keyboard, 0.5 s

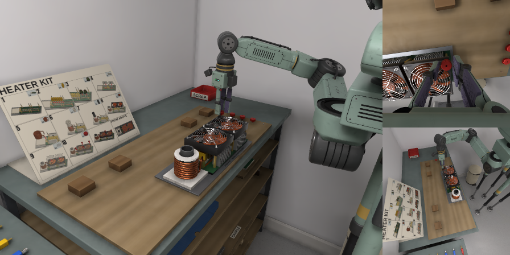R 130 383 998, 0 100 0, 65 0 76, 30. Base. Camera 514, 2 42 91, 100 -4 0

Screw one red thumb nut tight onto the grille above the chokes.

> e5 x17
